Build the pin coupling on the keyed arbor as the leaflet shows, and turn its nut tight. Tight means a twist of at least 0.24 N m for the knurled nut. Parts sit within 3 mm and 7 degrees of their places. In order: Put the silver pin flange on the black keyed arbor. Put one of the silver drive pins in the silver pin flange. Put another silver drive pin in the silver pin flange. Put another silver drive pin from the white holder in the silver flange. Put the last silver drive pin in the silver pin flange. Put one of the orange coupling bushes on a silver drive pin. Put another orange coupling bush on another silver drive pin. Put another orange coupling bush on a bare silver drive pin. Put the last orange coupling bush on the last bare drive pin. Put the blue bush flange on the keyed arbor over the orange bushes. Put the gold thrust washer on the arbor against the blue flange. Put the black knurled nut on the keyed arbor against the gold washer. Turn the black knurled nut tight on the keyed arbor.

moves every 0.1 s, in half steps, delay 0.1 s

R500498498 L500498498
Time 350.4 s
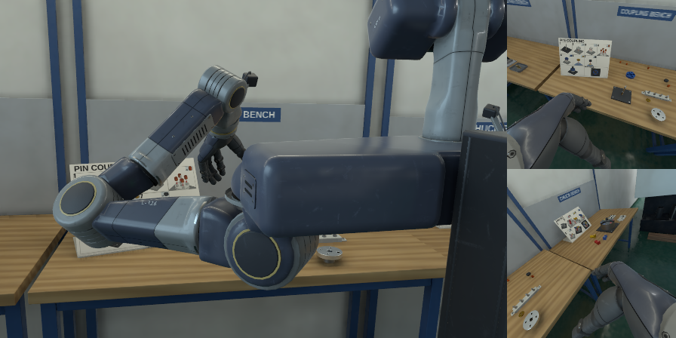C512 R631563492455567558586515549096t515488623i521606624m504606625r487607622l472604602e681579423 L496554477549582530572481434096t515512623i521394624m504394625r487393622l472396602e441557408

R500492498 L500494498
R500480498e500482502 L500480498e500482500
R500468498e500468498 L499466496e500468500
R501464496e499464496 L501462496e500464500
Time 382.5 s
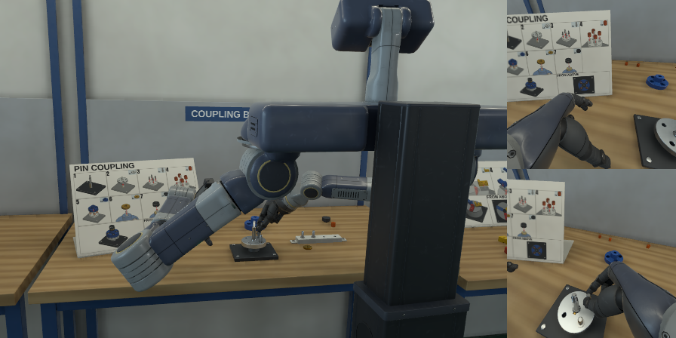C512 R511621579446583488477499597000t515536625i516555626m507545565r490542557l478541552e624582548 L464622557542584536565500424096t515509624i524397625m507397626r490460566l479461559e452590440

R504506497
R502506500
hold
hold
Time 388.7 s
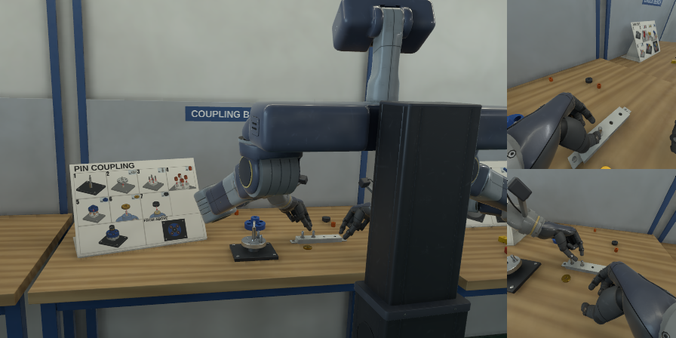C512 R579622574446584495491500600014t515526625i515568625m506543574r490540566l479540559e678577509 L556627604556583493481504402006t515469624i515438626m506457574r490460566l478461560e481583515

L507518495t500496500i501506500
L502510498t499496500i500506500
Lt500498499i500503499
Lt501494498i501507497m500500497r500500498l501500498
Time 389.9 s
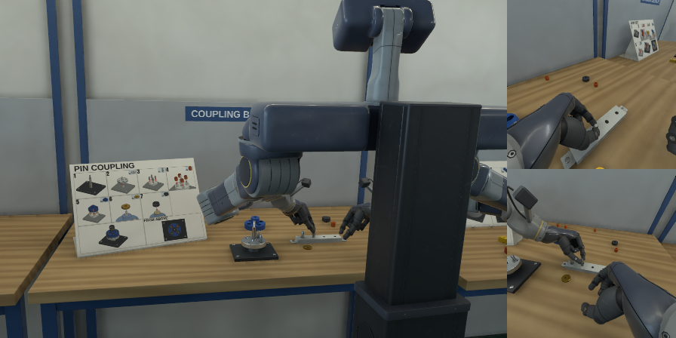C512 R580622574446584495491500600014t515526625i515568625m506543574r490540566l479540559e678577509 L558628603556583493481505402000t515463624i516445626m506456568r490460560l479461555e481583515

L440424470500488500500
L413438457500490500500m500499498r499499498l500499499e425482454
L398450451500490498500e422486441
L395456448498490498500e429492433
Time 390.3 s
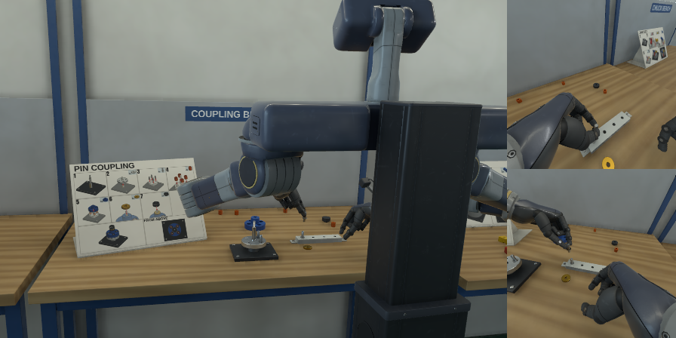C512 R580622574446584495491500600014t515526625i515568625m506543574r490540566l479540559e678577509 L546612598556583498490505401000t515464624i516445625m506456565r490459558l479460553e467577509

L395458448498490500500e436496428
L396458449500490500500e444494427
L396460449500490500500e450492424
L395468448498490500500e458496422
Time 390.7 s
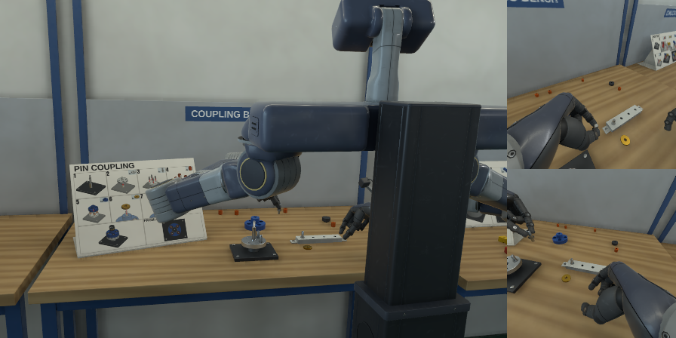C512 R579622574446584495491500600014t515526625i515568625m506543574r490540566l479540559e678577509 L523603587556583503498505400000t515464624i516445625m506455564r490458557l478459552e453576493

L402498450498488498500e472512420
L415532458500486498500e486528423
L449568475500486500500e502542445
L482588491500490500500e515546471
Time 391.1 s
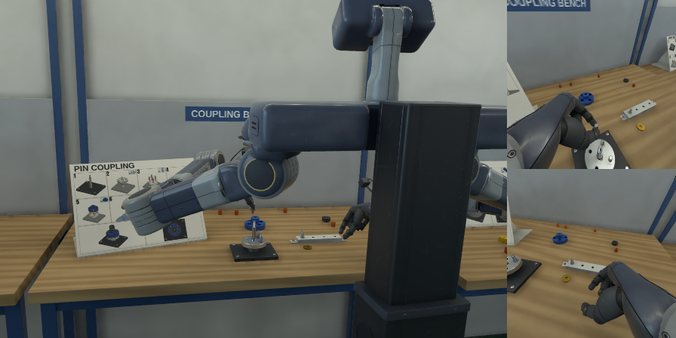C512 R579622573446584495491500600014t515526625i515568625m506543574r490540566l479540559e678577509 L502602577556582509508505400000t515464624i516445625m506455564r490458557l478459552e446578475

L500574498500494500500
L502546498500496502500
L501524496500496502500
L500510498
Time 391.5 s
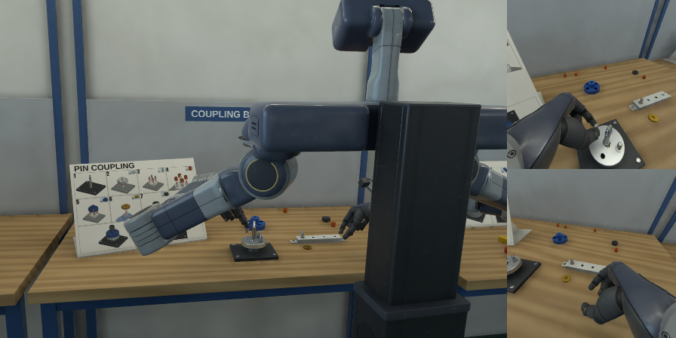C512 R579622574446584495491500600014t515526625i515568625m506543574r490540566l479540559e678577509 L500618576555583512514505401000t515464624i516445625m506455564r490458557l478459552e449586470

L500504498
hold
hold
hold
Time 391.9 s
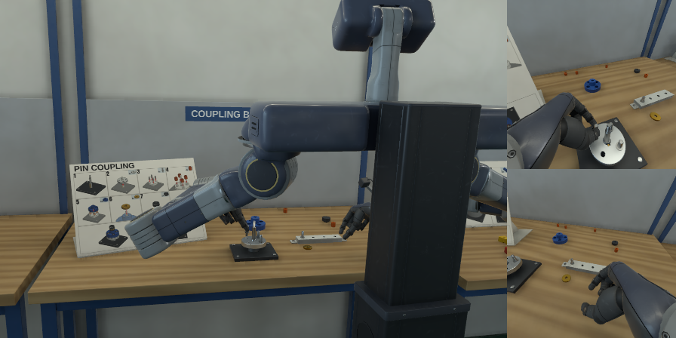C512 R579622574446584495491500600014t515526625i515568625m506543574r490540566l479540559e678577509 L500619576555583512515505401000t515464624i516445625m506455564r490458557l478459552e449587470

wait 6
L502500498
hold
hold
hold
L500502500491500494500
L498506500481500487500
L498506500486500490500
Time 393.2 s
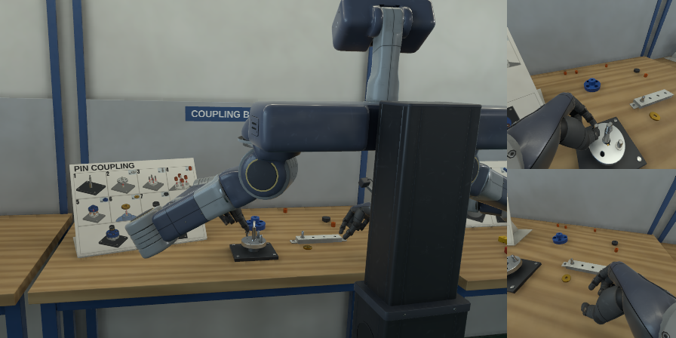C512 R579622574446584495491500600014t515526625i515568625m506543574r490540566l479540559e678577509 L500620576556582510515502401000t515464624i516445625m506455564r490458557l478459552e449587471

L500508500
L500508498
L501508496
L500506498t499494499r500499500
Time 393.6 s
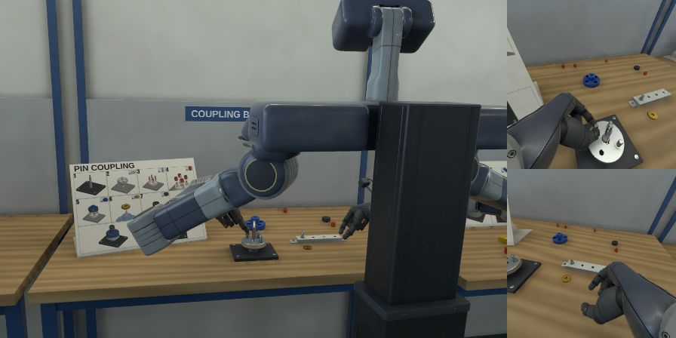C512 R579622574446584495491500600014t515526625i515568625m506543574r490540566l479540559e678577509 L500622577560580505515495401000t515464624i516445625m506455564r490458557l478459552e450587473

L500504498
hold
hold
hold
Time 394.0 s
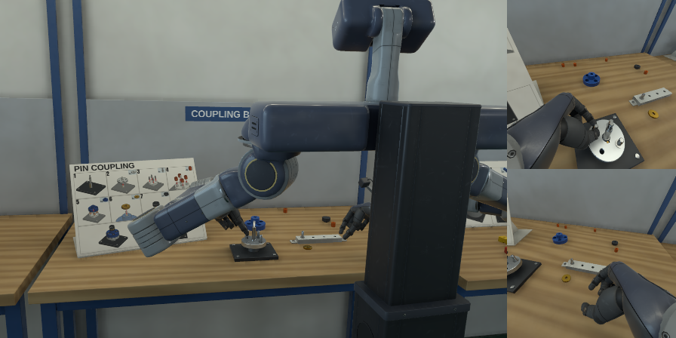C512 R579622574446584495491500600014t515526625i515568625m506543574r490540566l479540559e678577509 L500623576560580505515495401000t514464624i516445625m506455564r490458558l478459552e450588472

L500504498t501497499i501503499
L500508498t501500500i500501500
L502508498t500502500i500499500
Lt499503500i499497500
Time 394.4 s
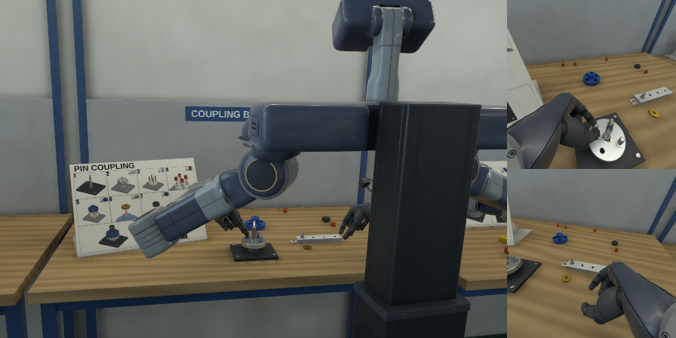C512 R579622574446584495491500600014t515526625i515568625m506543574r490540566l479540559e678577509 L500624576560580505515495401000t515465625i516444626m506455564r490458558l478459552e450588472

Lt499504500i499496500
L500498498t500504500i499494500m500500502r500500502l500500502
L500494498m500501505r500500503l500500503
L500488498t501501500m500500504r500500504l500501503
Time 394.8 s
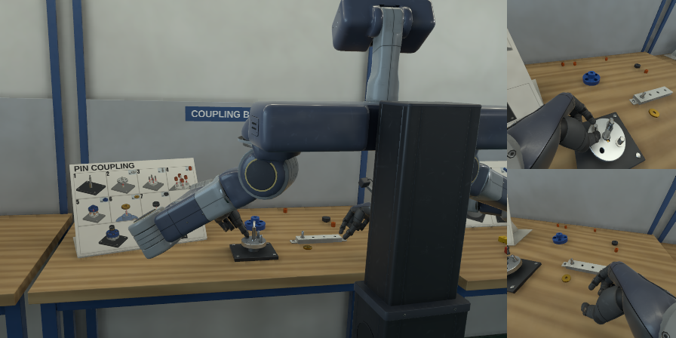C512 R579622574446584495491500600014t515526625i515568625m506543574r490540566l479540559e678577509 L500624576560580505515495401007t514469625i515439626m506455566r490458559l478459553e451588472

L502472498500498500500m500501506r500502506l500500503e491482504
L502452498502492502500m500501504r500502504l500500502e485472505
L500422498502486502500m500501504r500501503l500500502e480464503
L504400497500482502500m500500502e480456512
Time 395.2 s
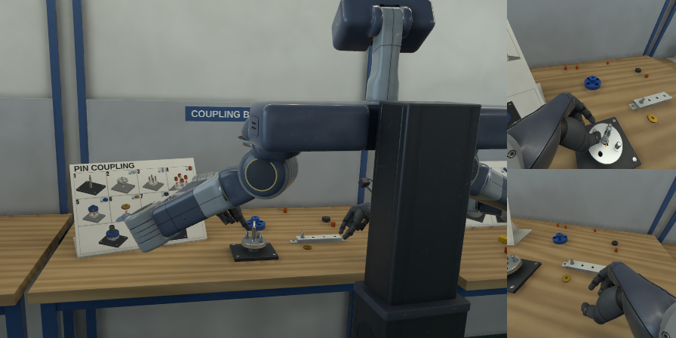C512 R579622574446584495491500600014t515526625i515568625m506543574r490540566l479540559e678577509 L500617576559580508519496402008t515470625i515437626m506457572r490460565l478459557e449585472

L525400506501472504500r500500501e485452531
L552420517503464506500l501500501e498460557
L579472531503464504500e524490579
L596524540503468504500l501501501e551520593
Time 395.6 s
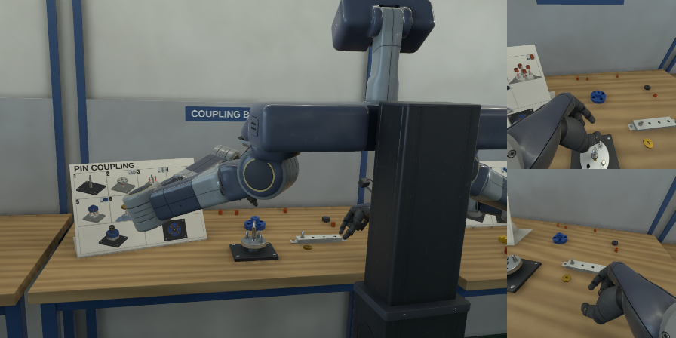C512 R579622573446584495491500600014t515526625i515568625m506543574r490540566l479540559e678577509 L507598580553582522541498409008t515470625i515437626m506457574r490460566l478460558e446576479

L603550541503470504500e567534594
L603558541503472504500e581538589
L600558539503474504500e590530586
L600558537503474504500e597524578
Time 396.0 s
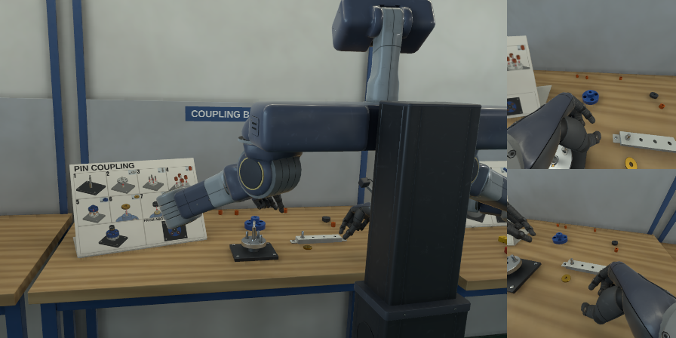C512 R579622574446584495491500600014t515526625i515568625m506543574r490540566l479540559e678577509 L529609590545583534559501419008t515470625i515437626m506457574r490460566l479461559e460581499

L591560535503472504500e601522567
L576560529503474504500e597518552
L543552515502482502500e563516525
L513538502502490500500e527514503
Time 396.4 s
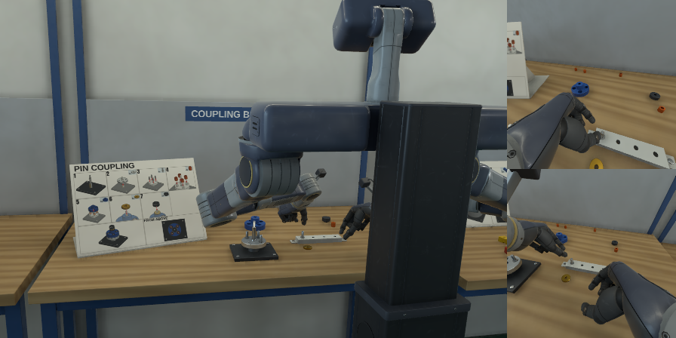C512 R580622574446584495491500600014t515526625i515568625m506543574r490540566l479540559e678577509 L547621597536583543573504432008t515470625i515437626m506457574r490460566l479461559e481586514

L497524496
L495512497
hold
L500502498
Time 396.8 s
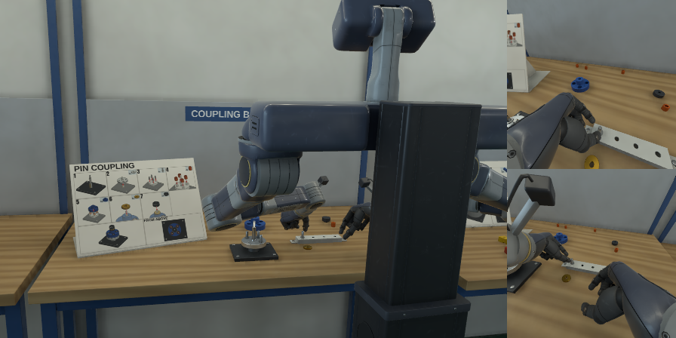C512 R579622574446584495491500600014t515526625i515568625m506543574r490540566l479540559e678577509 L547626598535583544575504434008t515470625i515437626m506457574r490460566l479461559e485588514

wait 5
L498498498
hold
L497498496
L497498496
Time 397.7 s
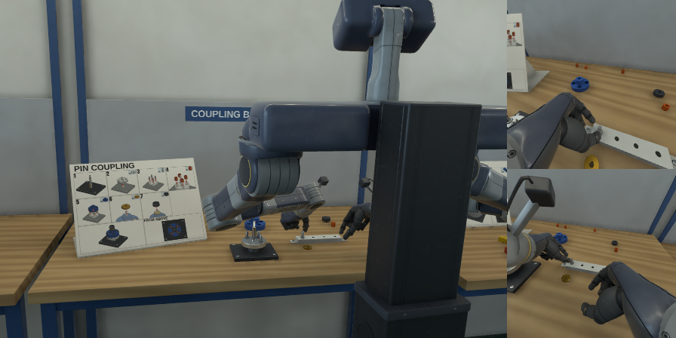C512 R580622574446584495491500600014t515526625i515568625m506543574r490540566l479540559e678577509 L547626598535583544575504434008t515470625i515437626m506457574r490460566l479461559e485588514

hold
hold
L505510507t500494500i501506500
L511520516
L508522513500500502500t500494500i501506500
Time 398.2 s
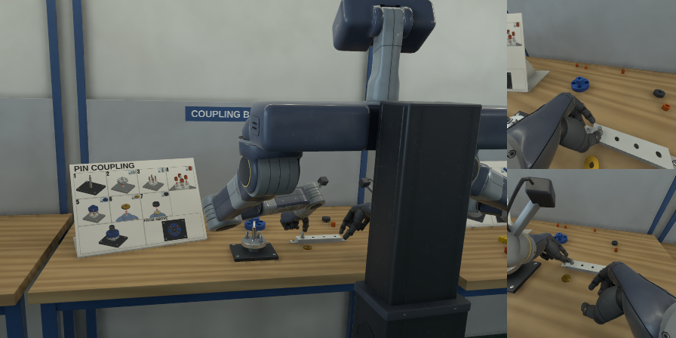C512 R580622574446584495491500600014t515526625i515568625m506543574r490540566l479540559e678577509 L547627598535583544575504434006t515468625i515438626m506457574r490460566l479461559e485588514

L503518504t500495500i501506500
L500512498t500499500i500504500
Lt500495498i500506498r500500499
Lt501492497i501508496m500500497r500500497l500500497
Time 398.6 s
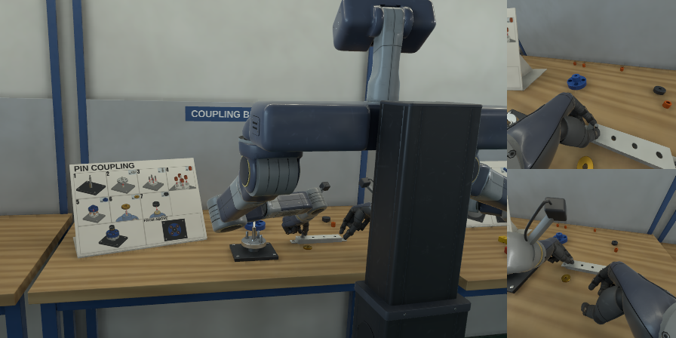C512 R580622574446584495491500600014t515526625i515568625m506543574r490540566l479540559e678577509 L549631600534583544575505434000t515464625i516444627m506457574r490460566l479461559e488589514

hold
Lt501490497i502509497m500500497r500500497
Lt500491498m500500497r500500497l501499498
L500496498m500500497l501499498
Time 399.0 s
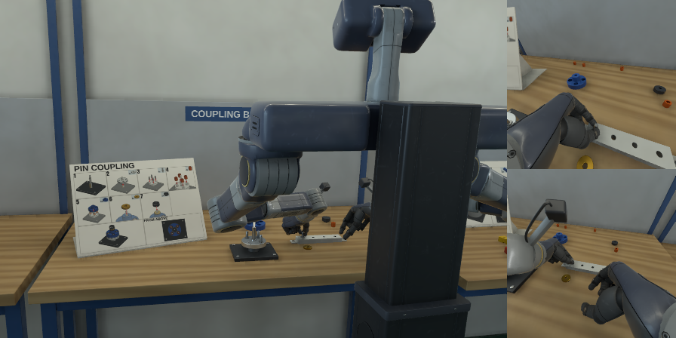C512 R580622574446584495491500600014t515526625i515568625m506543574r490540566l479540559e678577509 L549632600534583544575505434000t515463624i516444625m506457571r490460563l479461556e488589514

L500478498m500500497r500500497l500499498
L497456496500496500500e496482511
L486430488502488500500t501491497i501509497m500500497r500499498l500499498e490474514
L469412475502482500500e483474509
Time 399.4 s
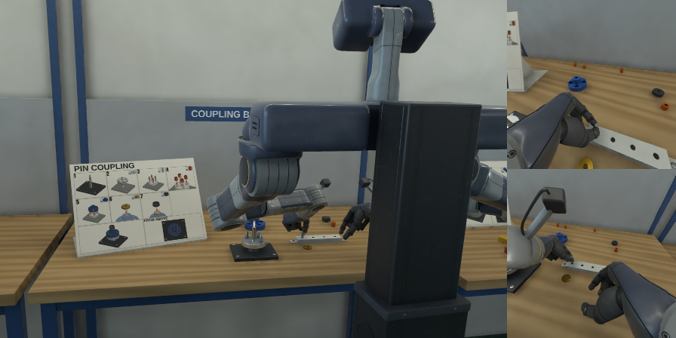C512 R580622574446584495491500600014t515526625i515568625m506543574r490540566l479540559e678577509 L549627600533583544576505435000t515463625i517444626m506456567r490460560l478459554e487588515

L441418454500480500500e462486491
L415434436500482500500m500499499r500499499e440496472
L404446426500482498500e434502459
L399450424498480500500e437504454
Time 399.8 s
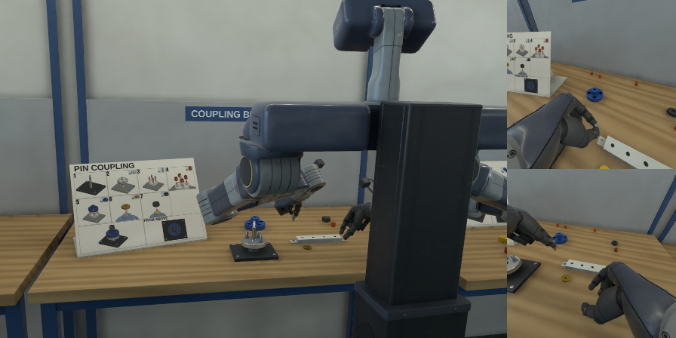C512 R580622574446584495491500600014t515526625i515568625m506543574r490540566l479540559e678577509 L537610592527583549584505446000t515462625i517444626m506456565r490459558l478459552e479584513

L401452424498478500500e443502453
L404458426500478500500e444502449
L404482426500476500500e451510440
L412514430498474500500e462522436
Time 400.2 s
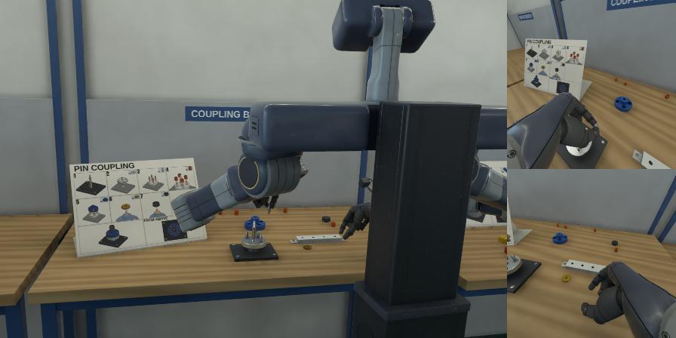C512 R580622574446584495491500600014t515526625i515568625m506543574r490540566l479540559e678577509 L515600576520583553591505459000t515462625i517444626m506455564r490458558l478459552e466585503

L443558455498476500500e486536446
L478592481500480500500e507542462
L497582494500484502500t502492497r500499499e515534481
L502552498500490502500e515520493
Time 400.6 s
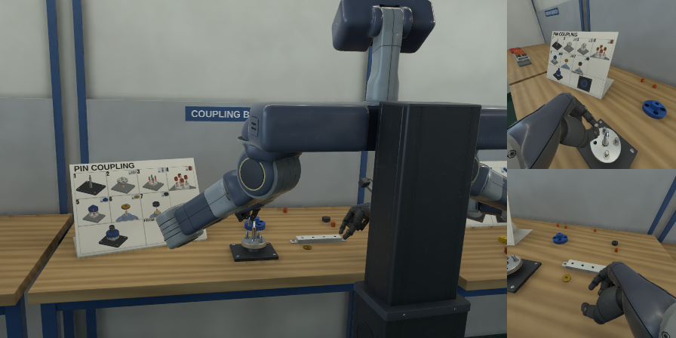C512 R579622573446584495491500600014t515526625i515568625m506543574r490540566l479540559e678577509 L503611566511583555597504475000t515462625i517444626m506455564r490458558l478459552e462592491

L500528498500494500500
L500514498
L499506496
hold
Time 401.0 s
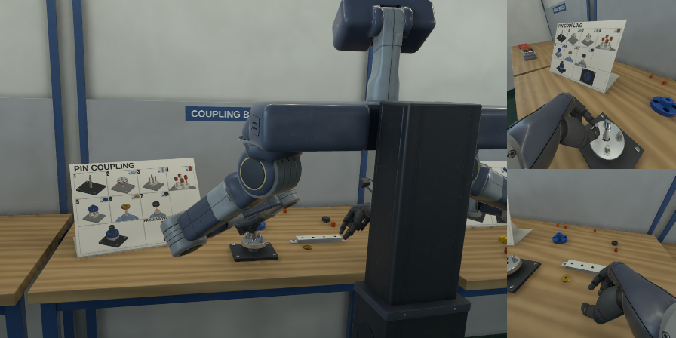C512 R580622574446584495491500600014t515526625i515568625m506543574r490540566l479540559e678577509 L503619566507583556598505481000t515463624i517444626m506455564r490458557l478459552e464595489

hold
hold
hold
L497504494503500493500
L497508492504500487500
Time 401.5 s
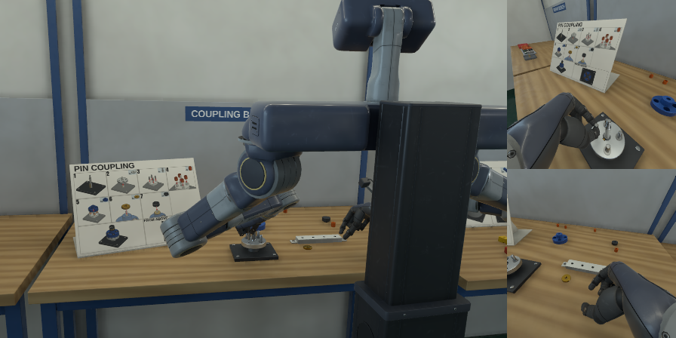C512 R580622574446584495491500600014t515526625i515568625m506543574r490540566l479540559e678577509 L503619566508583556598504481000t515463624i517444626m506455564r490458557l478459552e464595489

L497508494502500489500
L497506496
L500508498
L500508498
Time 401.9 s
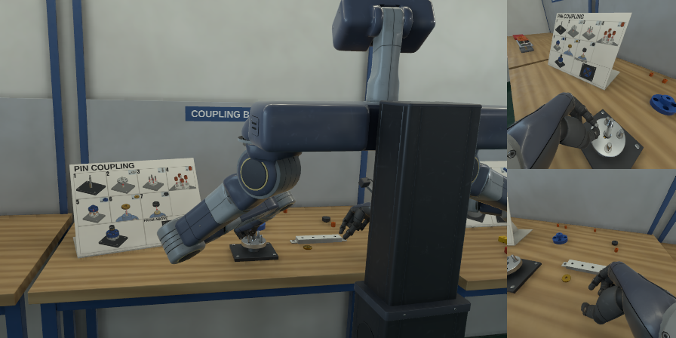C512 R579622574446584495491500600014t515526625i515568625m506543574r490540566l479540559e678577509 L502621565513581557598498480000t515463624i517444626m506455564r490458557l478459552e463597485

L500506498
L499504496
L499502496
L500500498
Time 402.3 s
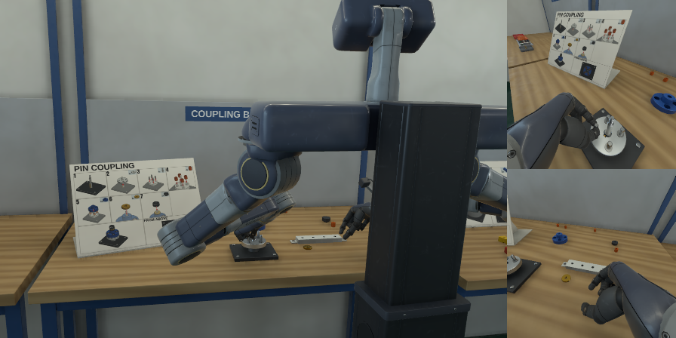C512 R580622574446584495491500600014t515526625i515568625m506543574r490540566l479540559e678577509 L502623565512581557598499481000t515463624i517444626m506455564r490458557l478459552e463598484

hold
hold
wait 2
R502500524500510500500 L500504498t501496499i500505499
R507502554502520502500 L500508498t501500500i500501500
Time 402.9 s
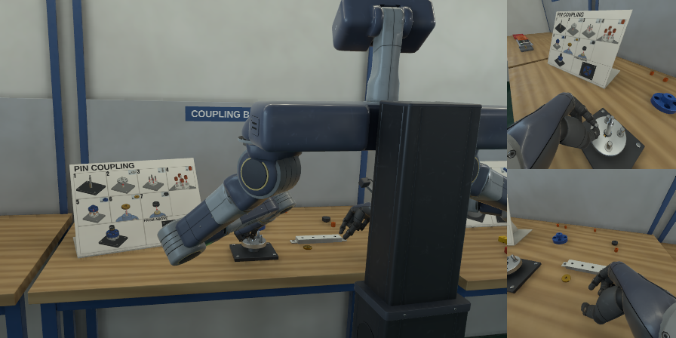C512 R580622574446584495492500600014t515526625i515568625m506543574r490540566l479540559e678577509 L502623565512581557598499481000t515463624i517444626m506455564r490458557l478459552e463598484

R510504579502530502500 L498508498t500502500i500499500
R511504598502538502500e456540538 L500504498t500503500i500497500
R513504607502542502500e450534550 Lt500503500i500496500
R514502613504544501500e444528553 L500498498t500507500i499492500m500500502r500501502l500500502e497494505
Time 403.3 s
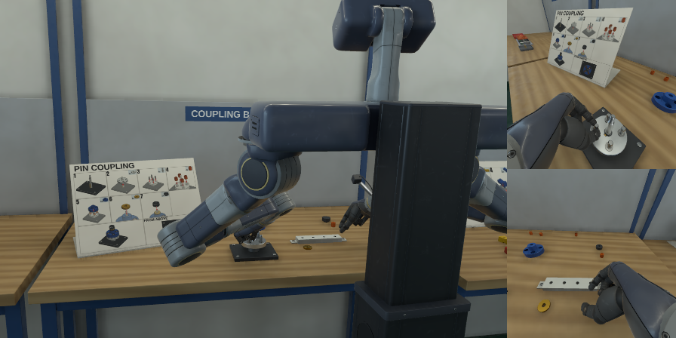C512 R582623594445583509516499599014t515526625i515568625m506543574r490540566l479540559e671585514 L502624565512581557598499481002t515466625i516442626m506455564r490458557l478459552e463598484

R514502613504544501500e439522558 L500494498t500508500i499490499m500501505l500502504
R514504613504544501500e436512560 L500490498i499493499m500500504r500502506l500501503
R514506613502540502500e432500565 L500472498m500499504l501502503
R514506611502538502500e430490565 L493454497502496500500m500499503r500501504l501501503
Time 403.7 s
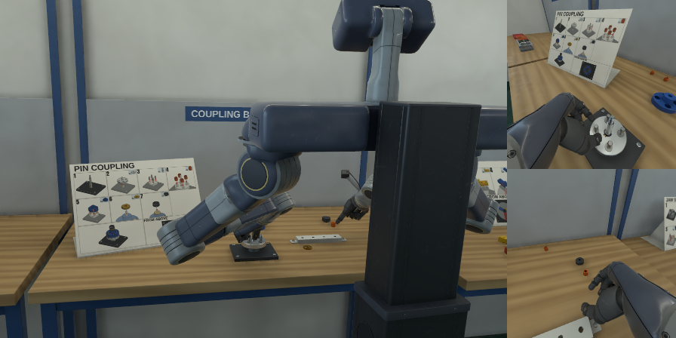C512 R585624620450582528546498589014t515526625i515568625m506543574r490540566l479540559e658589527 L502623566512581557598499481014t515473625i515433625m507456569r490460562l478460556e463598484

R511510598504542501500e425490560 L462450491500484500500
R508516578506544501500e424494550 L425456487500476502500m500500502r500500502l500500502
R502522544504530499500 L398468484500474502500
R498526513502514500500 L383478480500474500500e467490451
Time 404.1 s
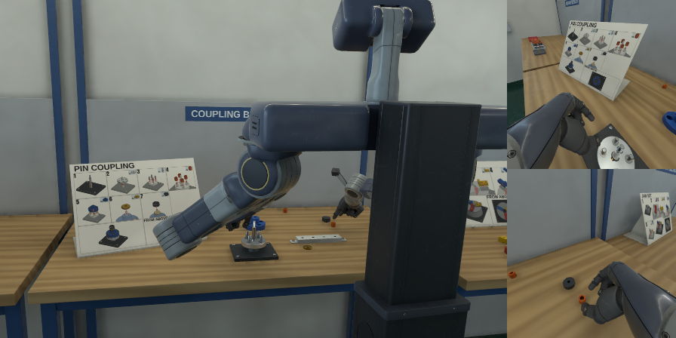C512 R588628640459581542570497572014t515526625i515568625m506543574r490540566l479540559e643587539 L491613564505581558600499493015t515474625i515432625m507455572r491460565l479461559e461595485

R502520498502506500500 L381482481500474500500m500501501e467486449
R502510498 L381482481500474502500e474486454
R502504500 L381482483500476502500m500501501e476486458
L381486483500476500500m500500501e479486463
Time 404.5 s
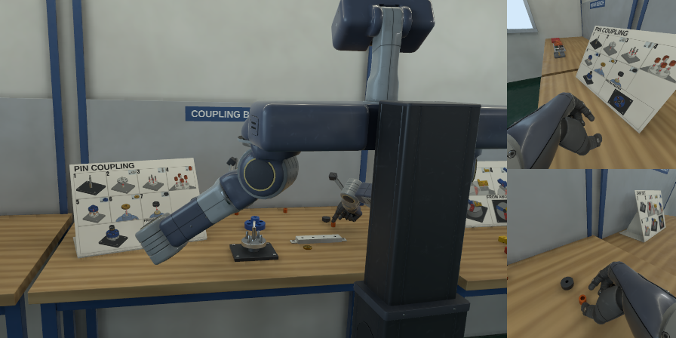C512 R588632641461581544572497569014t515526625i515568625m506543574r490540566l479540559e640588540 L464609560493581558599500512015t515474625i515432625m507456573r490460565l479461559e454592474

L387492483500474500500e485488474
L404502485500474502500e493494485
L445520489500482502500e503504493
L485534495500490502500e508512499
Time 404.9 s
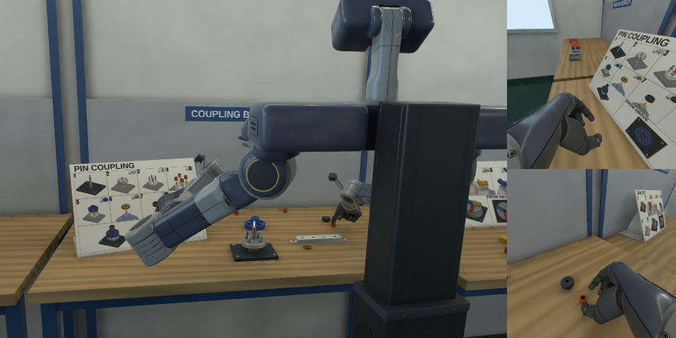C512 R588632641461581544572497569014t515526625i515568625m506543574r490540566l479540559e640588540 L441609557482581556595500530015t515474625i515432625m507456574r490460565l479461559e451590467

L502526498
hold
hold
hold
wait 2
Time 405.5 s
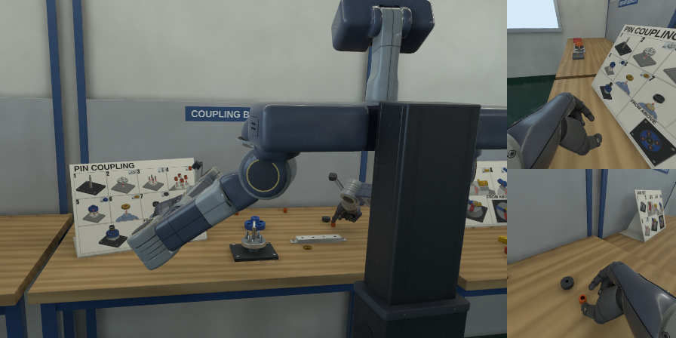C512 R588632641461581544572497569014t515526625i515568625m506543574r490540566l479540559e640588540 L440613557481581555594500533015t515474625i515432625m507456574r490460565l479461559e452592466

L504498499
R502498498
hold
hold
R493510505t500506500i500495500
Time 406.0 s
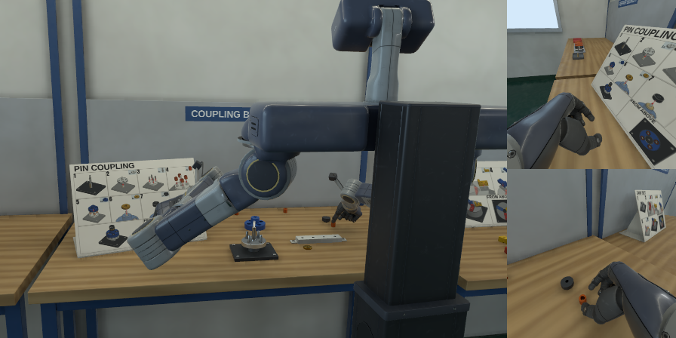C512 R588632641461581544572497569014t515526625i515568625m506543574r490540566l479540559e640588540 L440613557481581555594500533015t515474625i515432625m507456574r490460565l479461559e452592467

R486520513
R490522510t500506500i500495500
R496518503t500505500i500495500
R500510498t500505500i500495500
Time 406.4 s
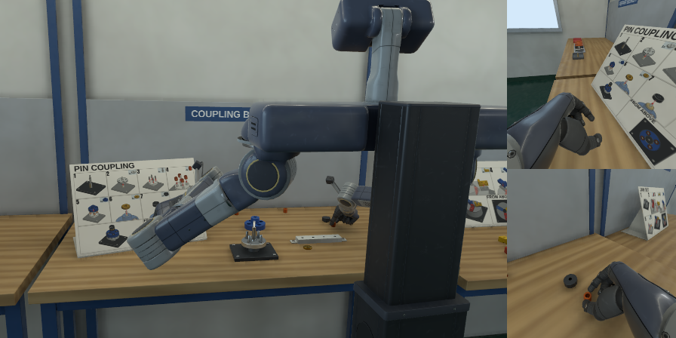C512 R586636643461581544572497569005t515532625i515563626m506543574r490540566l479540559e636589541 L440613557481581555594500533015t515474625i515432625m507456574r490460565l479461559e452592467

Rt500501499i500498499
Rt501505498i501494498m500500499r500500499
R500502498t501509497i502491497m500500497r500500497l500500497
Ri501492498
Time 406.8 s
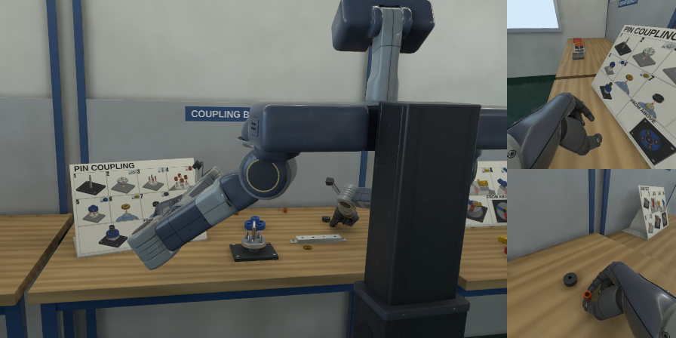C512 R586637643461581544572497569004t515533624i516561625m506543574r490540565l479540559e636589541 L440613557481581555594500533015t515474625i515432625m507456574r490460565l479461559e452592466

Rm500500497r500500497
R502496498m500500497r500500497l501501498
R499478496500496500500m500500497r500500497l501501498
R494458491500494500500m500500497r500500497l500500498
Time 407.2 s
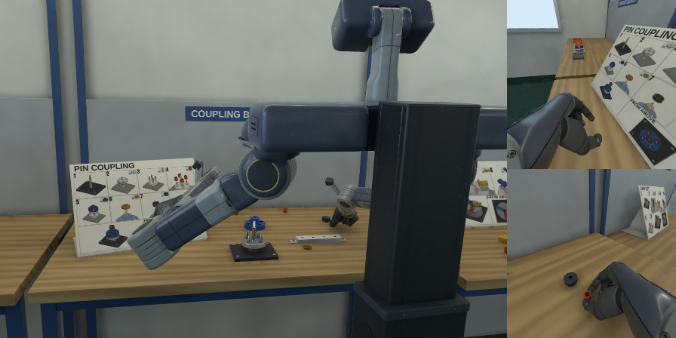C512 R585636643461581544572497569003t515534624i515561625m506544570r490540561l479540555e636589541 L440613557481581555594500533015t515474625i515432625m507456574r490460565l479461559e452592467

R469454465500492500500m500500497r500500497l500500498e516492497
R440462436500488500500e511500494 L502498498
R425470420500488500500m500500497r500501498l500501498e503508493
R420476413500488500500e493512495
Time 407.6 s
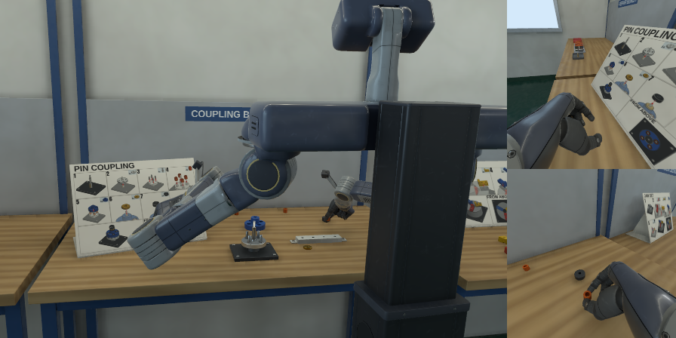C512 R576628634458581541567496574003t515534624i515561625m506544566r491540558l479540553e639588540 L440613557481581555594500533015t515474625i515432625m507456574r490460565l479461559e452592466

R417478411500488500500e485512497
R415478411500486500500m500501498r499501499l500501499e478510500
R416478413500486500500e472508505
R418478413500486500500e467506508
